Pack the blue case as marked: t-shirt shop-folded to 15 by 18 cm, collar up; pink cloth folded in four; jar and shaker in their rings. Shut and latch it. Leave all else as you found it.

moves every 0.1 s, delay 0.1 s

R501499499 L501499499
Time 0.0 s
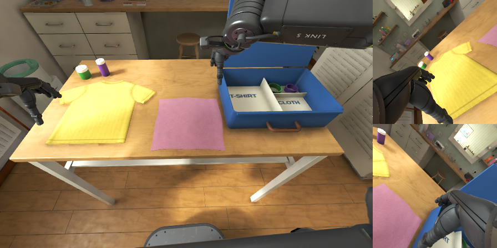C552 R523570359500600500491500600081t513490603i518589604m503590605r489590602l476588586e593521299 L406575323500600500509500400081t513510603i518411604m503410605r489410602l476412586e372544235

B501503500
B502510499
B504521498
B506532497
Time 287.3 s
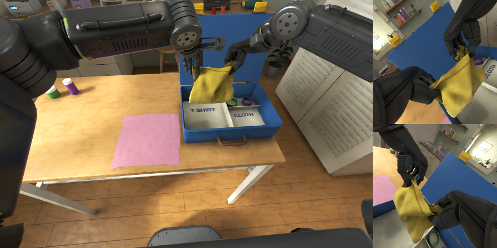C552 R535572363484598491452500588001t514537602i517551605m503551605r489545602l477545592e607542294 L508571360509600499484500401000t515459602i519449606m503452605r490457602l477456592e432530303

hold
hold
hold
hold
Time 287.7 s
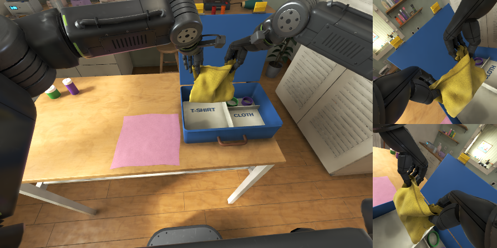C552 R535571363484598491452500588001t514537602i517551605m503551605r489545602l477545592e606542294 L508571360509600499484500401000t515459602i519449606m503452605r490457602l477456592e432530303

hold
hold
R499501500501500501500 L499500500501500500500
R499502501503500502500 L499502501503500500500
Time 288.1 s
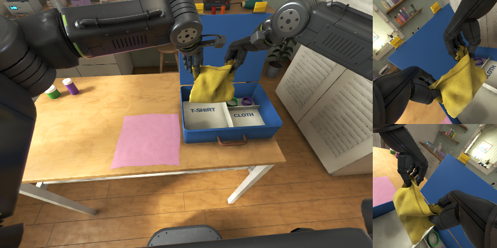C552 R535571363484598491452500588001t514537602i517551605m503551605r489545602l477545592e606542294 L508571360509600499484500401000t515459602i519449606m503452605r490457602l477456592e432530303

R499505503506501503500 L498505504507499500500e497500500
R499508506508501505500 L498508506510498499500e498501501
R499511508510502506500 L498511508512498499500
R499513509512502507500 L498513508513498499500
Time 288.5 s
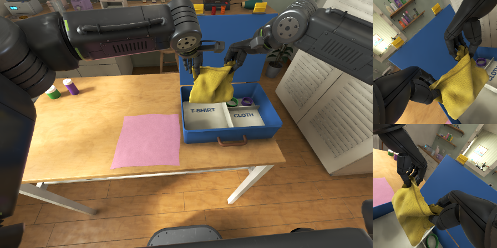C552 R535573364480598496452494588001t514537602i517551605m503551605r489544602l477545592e608544293 L508573362509599505485506401000t515459602i519449606m503452605r490457602l477456592e431530303

R499514510513502507500 L498514509514498499500
R498514510513502507500 L498515509515498499500
R498515510513502507500 L498515510515498499500
R498515509513502507500 L498515510515498499500
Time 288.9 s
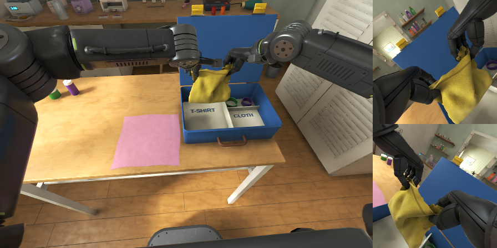C552 R534578368472596510456478587001t514537602i517551605m503551605r489544602l477545592e610548291 L508578366509597521488522403000t515459602i519449606m503452605r490457602l477456592e430533304

R498515509513503506500 L498516510514498499500
R499515509513503506500 L498516509514499499500
R499516510513504506500 L498516509514499498500e502517503
R499517510513504506500 L498516510515500498500
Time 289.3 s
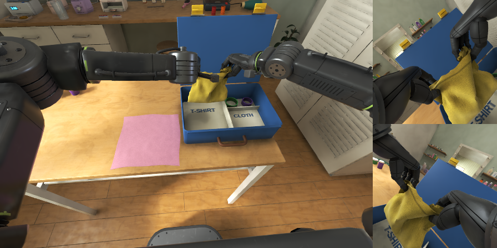C552 R534583372466591525460462584001t514538602i517551605m503551606r489544602l477545592e612553289 L507583370509592537490538408000t515459602i519449606m503452605r490457602l477456592e430539305

R498517509513504506500 L498517510515501498500
R498517509514504506500 L498518510515502498500
R498518509514504505500 L497518509514503498500
R498518509514504505500 L497519509514504498500
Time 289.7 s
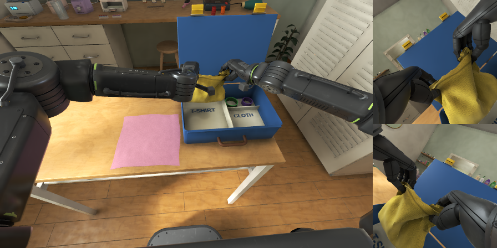C552 R533588377461583539467447579001t514538602i517551606m503551606r489544602l477545592e612561288 L507588374511585552490553416000t515459602i519448606m503452605r490457602l477456592e430545305

R498518509513504505500 L497518509514504498500
R499517508512504504500 L498517509513504497500e499524499
R500514507510504503500 L498514507511503498500e501519499
R500510505508503502500 L499510504507503498500
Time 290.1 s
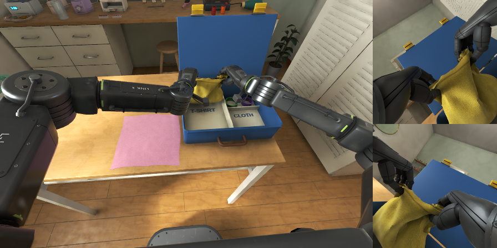C552 R533594380458574553474435571001t514538602i517551606m503551606r489544602l477545592e609575286 L506594378516575564488566426000t515459602i519448606m503452605r490457602l477456592e429553305

L499505501504502499500
R499502500
R499500499 L499500499501500500500
Rt502518491
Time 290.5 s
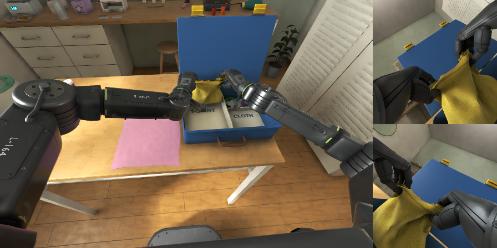C552 R533598382458570559477430567001t514538602i517551606m503551606r489544602l477545592e606582285 L506598380518571568487570430000t515459602i519448606m503452605r490457602l477456592e429557305

L499499499
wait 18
R499500499 L499500499
R499501499 L499502499
R499504499501500501500 L499504499501500499500
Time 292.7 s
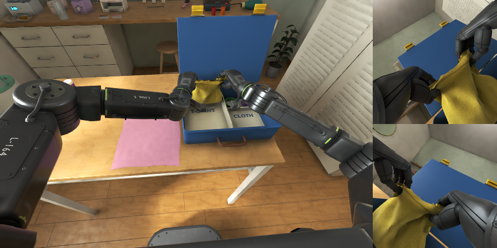C552 R533598382459569559477429567001t514538602i517551606m503551606r489545602l477545592e606583285 L506598380518571568487571430000t515459602i519448606m503452605r490457602l477456592e429557305

R499506498 L499506499
R499509498501501501500 L499508499502500500500
R499510498501501500500 L499509498
R499511497 L499511497
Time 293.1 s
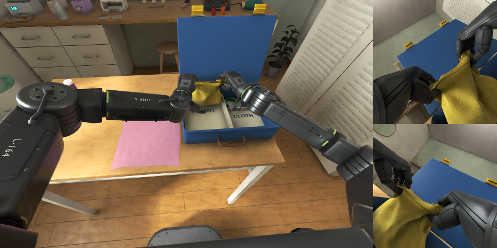C552 R533600382458569559478429567001t514538602i517551606m503551606r489545602l477545592e606585284 L506600380519570569487571431000t515459602i519448606m503452605r490457602l477456592e430559305

R499510496 L499511495
R499510492 L499510492499500500500
R499509490499499500500 L499510489498500500500e500503500
R500509488498499499500 L500509488
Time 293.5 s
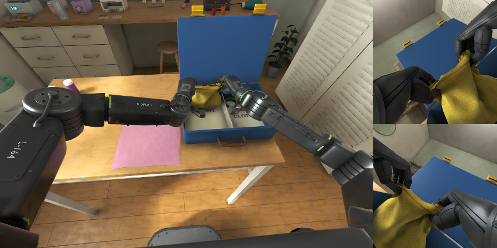C552 R533604381459568560478429566001t514538602i517551606m503551606r489545602l477545592e605589282 L506604379518570569487572431000t515459602i519448606m503452605r490457602l477456592e430562305

R500509487497499499500 L500509487498499500500
R500509487497499499500 L500509488497499500500
R500509488497499499500 L500509488496499501500
R500509489496499498500 L500509489495499501500
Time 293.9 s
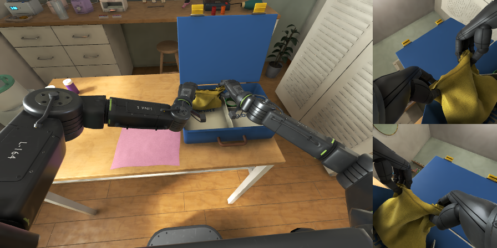C552 R533606377458570558477431568001t514538602i517551606m503551606r489544602l477545592e606588280 L507606375518571568487570430000t515459602i519448606m503452605r490457602l477456592e430563305

R500509489495498498500 L500508488495498501500
R500508488494498498500 L500508488494498501500
R500507489494498498500 L500507489494498501500
R500505491 L500505492
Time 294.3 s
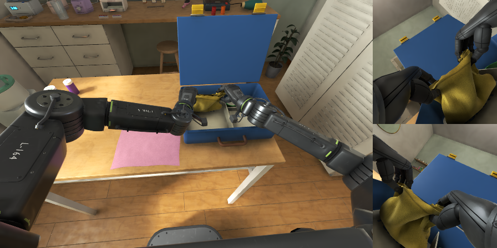C552 R534610374459574553474435571001t514538602i517551606m503551606r489544602l477545592e608586279 L507610371516576564488565425000t515459602i519448606m503452605r490457602l477456592e430563304

hold
hold
hold
hold
R499502496498499499500 L499502495498499500500e502497501
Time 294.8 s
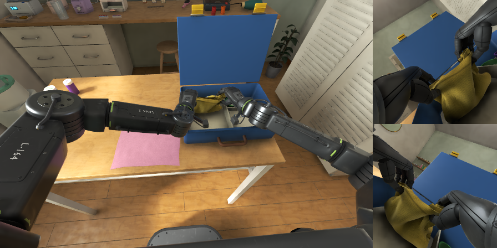C552 R534611372459577550473438573001t514538602i517551606m503551606r489544602l477545592e610585279 L507611370515578561488562423000t515459602i519448606m503452605r490457602l477456592e430564304

R500504492495498498500 L500505492495499501500
R500506489493498497500 L500506489493498501500
R500507488492497497500 L500507488491497501500
R499507488491497497500 L500507488490497501500
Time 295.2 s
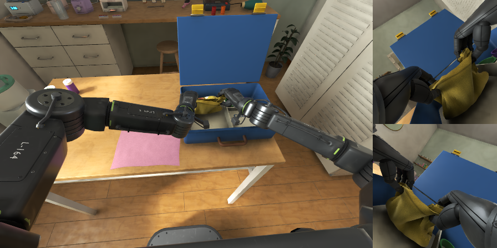C552 R534613370460579546470441575001t514538602i517551606m503551606r489544602l477545592e611582279 L507613368514581558489559420000t515459602i519448606m503452605r490457602l477456592e430563305

R500507488490497496500 L501507488489498501500
R500506488490497496500e504476509 L501506488489499502500
R500506488490497495500 L501506488489499502500
R501506488490497495500 L500506488489499502500
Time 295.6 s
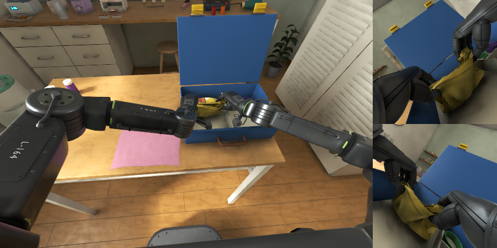C552 R534616366462585536466451580001t514538602i517551606m503551606r489545602l477545592e612576281 L508616364511587548491549413000t515459602i519449606m503452605r490457602l477456592e431562305

R500505488490497495500 L500506488490500501500
R500505489490496496500 L500505489490500501500
R500504489490496496500 L500505489490500501500
R500505489490497495500 L500504489489500501500e504493502
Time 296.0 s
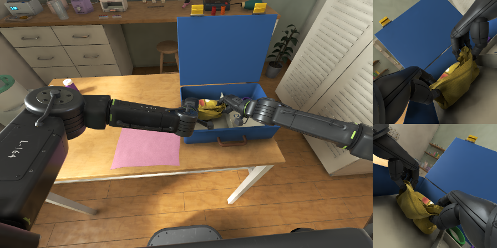C552 R534618362466591525460462584001t514538602i517551606m503551606r489545602l477545592e613569283 L508618360509592537490538408000t515459602i519449606m503452605r490457602l477456592e431561305

R500504489490497495500 L500504489489500501500
R499504490491497495500 L500504490490500501500
R499503491491497495500 L500503491490500501500
R499503492492497496500 L500503492491500501500
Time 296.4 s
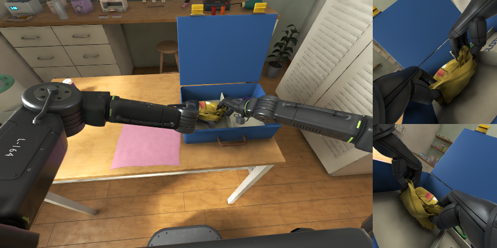C552 R535620358470594513455474586001t514537602i517551605m503551606r489545602l477545592e613564285 L508620356508596525490526404000t515459602i519449606m503452605r490457602l477456592e432559306

R499502493493498497500 L500502494493500501500
R499501494495498497500 L500501495495500501500
Re497494505 L499501496
R499500497 L499500497498500500500
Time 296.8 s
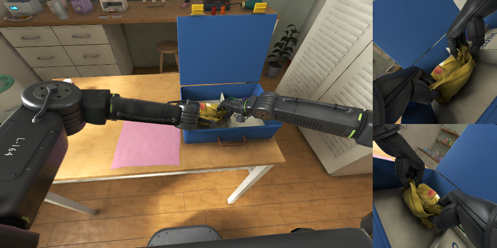C552 R535621356474596504452483586001t514537602i517551605m503551605r489544602l477545592e613562287 L509621354507598517490518402000t515459602i519449606m503452605r490457602l477456592e432559306

hold
hold
hold
hold
hold
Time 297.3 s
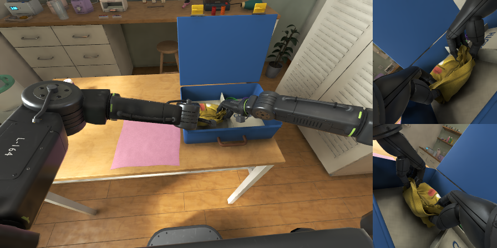C552 R535622356475597503451484586001t514537602i517551605m503551605r489544602l477545592e612561287 L509621353507599515490516402000t515459602i519449606m503452605r490457602l477456592e432559306

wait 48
R499498501 L499498501
R499496502 L499496503
R498495505 L499495505
R498494506 L498494507
R498495508 L498495508
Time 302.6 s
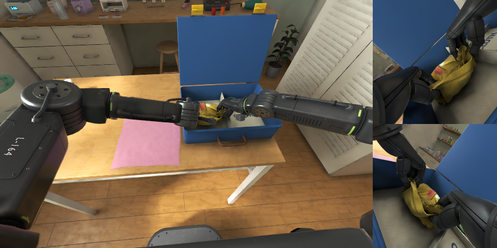C552 R535621357475597503451484586001t514537602i517551605m503551605r489544602l477545592e612560288 L508621355507599515490516402000t515459602i519449606m503452605r490457602l477456592e432558306

R499496508 L498496508
R499497509 L499498509
R499499509499500499500 L499499509499500500500
R498500509 L499500509
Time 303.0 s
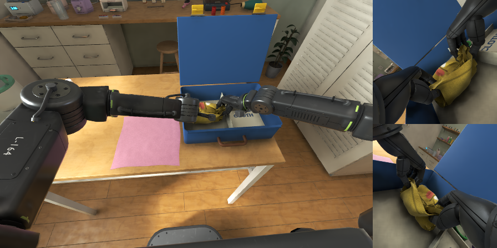C552 R535620360475597503451484586001t514537602i517551605m503551605r489544602l477545592e611560290 L508620358507599515490516402000t515459602i519449606m503452605r490457602l477456592e433558306

R498501509498499499500 L498501509498500500500
R498501508498499499500 L498501508498500500500
R498501506 L499502506498500500500
R499501504499500499500 L499501503
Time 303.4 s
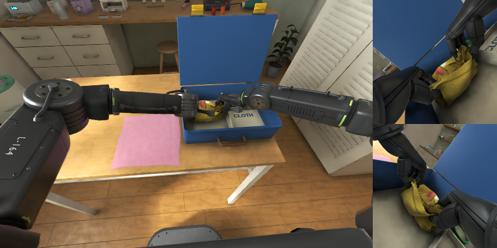C552 R534620363476597501450487586001t514537602i517551605m503551605r489545602l477545592e608560292 L508620361507599512489513401000t515459602i519449606m503452605r490457602l477456592e434558306

hold
hold
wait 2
Rt501513494i500487496m501493497r500501500l500501500
Rt499500500i500495499m501498499r500505500l500506500
